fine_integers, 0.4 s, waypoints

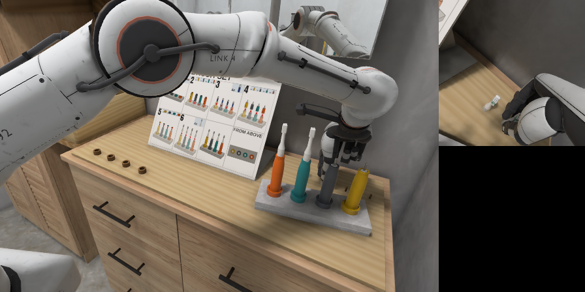R 522 -638 51, -8 2 -100, 95 -30 -9, 1, tips 22 55 177, 33 77 178, 9 78 179, -14 57 87, -30 57 78. Camera -77 -392 455, 87 9 -49, 11 -99 2
52217,-63798,5081,-24830,-18127,862,129,2204,5455,17666,3317,7677,17831,914,7751,17852,-1377,5718,8655,-2999,5722,7783

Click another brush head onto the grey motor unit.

52238,-63693,5738,-24815,-18118,856,0,2185,5954,17537,3265,7488,17772,895,7317,17649,-1473,5976,8315,-2999,5822,7583
